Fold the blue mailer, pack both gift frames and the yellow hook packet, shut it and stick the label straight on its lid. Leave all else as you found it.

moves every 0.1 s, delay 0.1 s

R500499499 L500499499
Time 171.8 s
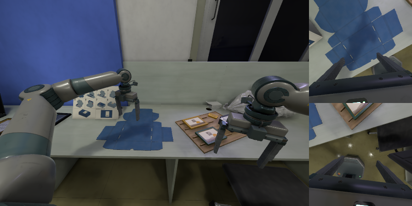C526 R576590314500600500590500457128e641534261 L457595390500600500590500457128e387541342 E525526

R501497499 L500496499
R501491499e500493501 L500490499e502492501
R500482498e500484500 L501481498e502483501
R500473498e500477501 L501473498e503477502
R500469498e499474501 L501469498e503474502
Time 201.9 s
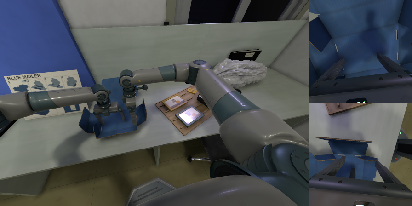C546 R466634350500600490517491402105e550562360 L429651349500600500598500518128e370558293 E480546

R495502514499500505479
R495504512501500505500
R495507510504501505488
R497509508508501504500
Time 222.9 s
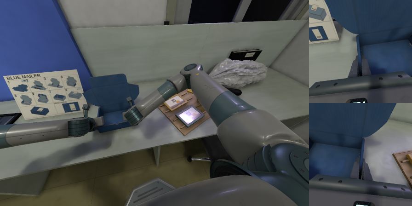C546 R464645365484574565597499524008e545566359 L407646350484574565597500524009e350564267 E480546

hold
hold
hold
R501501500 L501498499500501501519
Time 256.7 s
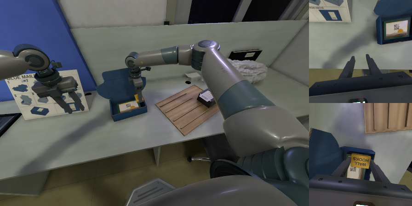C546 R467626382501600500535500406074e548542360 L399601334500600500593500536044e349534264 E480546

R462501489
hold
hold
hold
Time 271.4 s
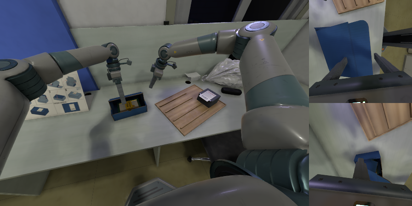C546 R490613400467594507499507400000e584529353 L450610362512594468534466412108e399540310 E480546

R456519527495475502500
R443524524495483509500
R432530515495491514500
R425533505495496518500
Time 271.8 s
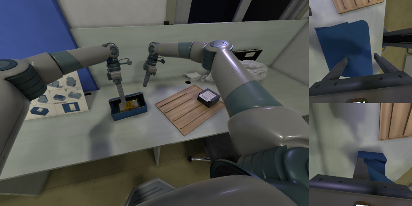C546 R476620409468594488532499405000e560544359 L451610362512594468533466412108e400540310 E480546

R421534492494499521500
R420534481494501523500
R434530476494502521500 L500501497499500499500
R457522476495501517500 L500502496497500499500
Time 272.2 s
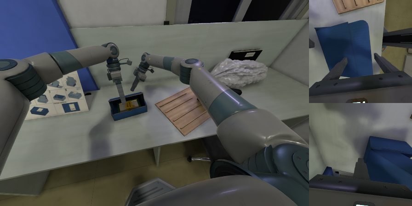C546 R449632408447582478536499407000e540562358 L451610362512594468533466412108e400540310 E480546

R480512481497501512500 L501504495496500498500
R495504485 L501506494495500499500
R501500490 L501507497497500499500
L499508501499500500500
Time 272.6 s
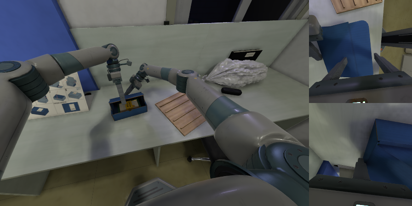C546 R438638402435572475536499407000e540573357 L451611362513593465533463413108e401542310 E480546

L497508504504500501500
L497508505509500503500e494497498
L497508505515500506500e485488492
L498508504520500508500
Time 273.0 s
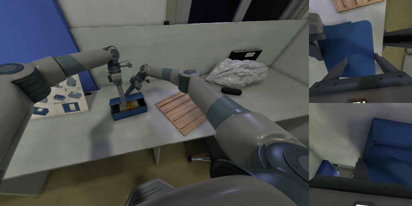C546 R439638400434571475535500406000e542573357 L450614363512594468533466412108e400543310 E480546

L498509505523500509500
L497510507525500509500
L495512510527500510494
L494513512530500511500
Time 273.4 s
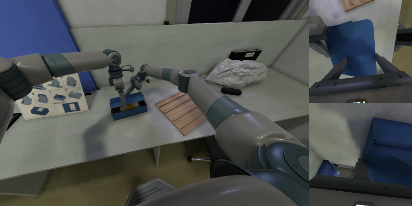C546 R439638401434571476535500406000e542573357 L450617364502600492535492407109e392537306 E480546

L494512514533500512482
L494510514535500512500e496491496
L495511512534501512490e503498501
L495507513534501512490
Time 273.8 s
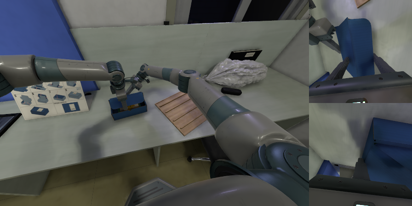C546 R439638401434571476535500406000e542573357 L448620368489596526534528410093e388532303 E480546

L497505510527501510490
L499502506516500505490
L500501502506500502490
L501501500500500500490
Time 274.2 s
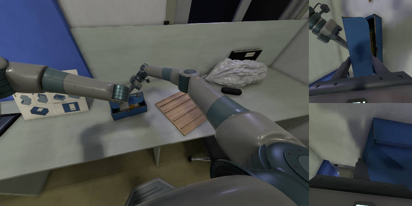C546 R439638401434571475535500406000e542572357 L447622372477577560527564428074e391533305 E480546

L501503498498501499500
hold
L502504494489501496500
L504503488475501491494
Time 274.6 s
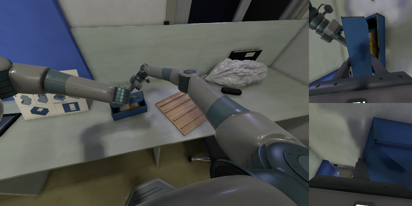C546 R439638401434571475535500406000e542573357 L446622373475573564526568432069e391534305 E480546

L506500484463500486511e488497493
L507498480454500482500e489510496
L508495480454500481517e497518502
L509492480461500483500
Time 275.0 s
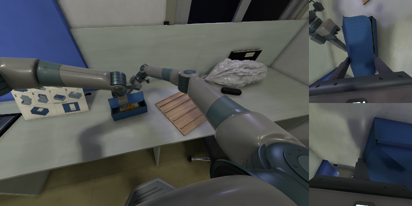C546 R438638401434571475535500406000e541573358 L447620370484591538532541415086e388532304 E480546

L509489482470500487523
L508491485477500490500
L504489492480500492505
L501488497479500492500
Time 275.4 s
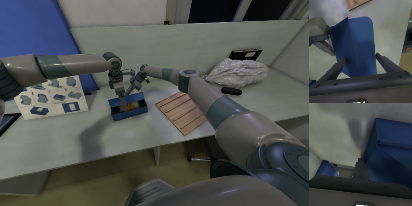C546 R439638400434571475535500406000e542573357 L450618364499600502535503406121e390536304 E480546

L499486501476500491500
L499486502475500491500
L500489501481500493500
hold
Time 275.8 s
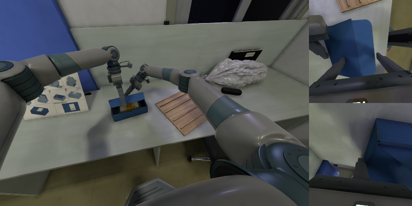C546 R439638400434571475535500406000e542573357 L450613364511595471533469411126e399542310 E480546

hold
hold
hold
L499499498
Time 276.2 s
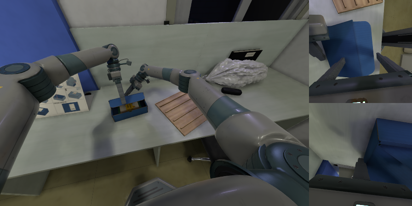C546 R439638400434571475535500406000e542573357 L450612364514592463532461414126e404544312 E480546

R500499497 L499500501
R501499496 L498503506501499500500
R502499495500499500500 L498507508505498502472
R502499495 L498510506512499505500e489495496
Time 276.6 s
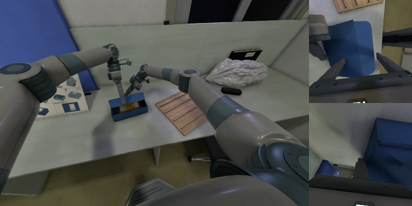C546 R439638400434571475535500406000e542573357 L450612365514592464533461414126e404544312 E480546

R501499494 L499512502517499507481e478487490
L499513500520500507500
L499514500520500507487
L498513502519500507500
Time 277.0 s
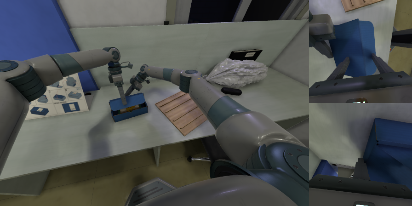C546 R439638398434571474536500407000e544573357 L449617367507598480536479409090e398540309 E480546

L498510504514500505487
L498507505509500503500
L498507504506500502489
L499508502507500503500
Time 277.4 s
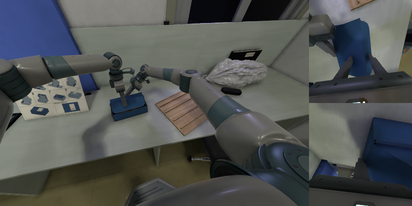C546 R439638399434571474536500407000e543573358 L449620368501600499536499407064e392538306 E480546

L500511498509500504500
R500500498500499500500 L500513497511500505500
L500514497512500505503
L500514496511500504500
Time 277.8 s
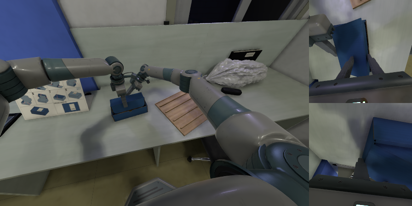C546 R439638399434571474536500407000e543573357 L449623368496600509536510407054e391537305 E480546

L501513495507500502506
L501512494501500500500e500506501
R502498500 L503512492496500498507e503508503
R505495504 L503513491492500497500
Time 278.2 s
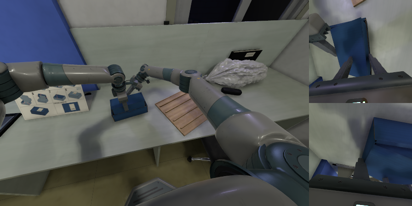C546 R439638399434571474537500407000e543573357 L449628367493598519536520409064e389538304 E480546

R518486511 L503513491490500497506
R537473518e520484503 L503515491490500497500
R555464521e536478504 L503514493492500497500
R565461518 L502509495495500498500
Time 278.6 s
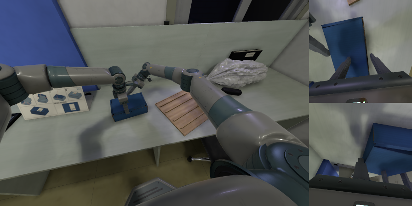C546 R443636401434571474537500407000e547571358 L450632364496599511536512408078e390541305 E480546

R568463511499501501500 L501496497
R570466504498502502500 L501482497
R571471498496505504510 L501468504498500499463
R572475491493508506507 L502460514497500499500
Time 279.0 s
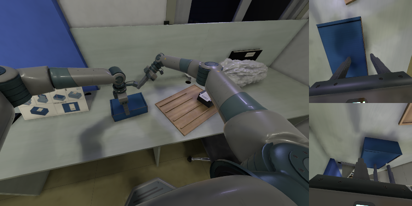C546 R465623408433570475536500407000e567563358 L451634363498600506536506407077e390542305 E480546

R571480485488514510509 L501460527496500499460e521488509
R570485480483521514500 L498466536497500499476e527491512
R569489477478527518506 L494473543499500499474e530495513
R569492475475531520500 L489478547501500500500
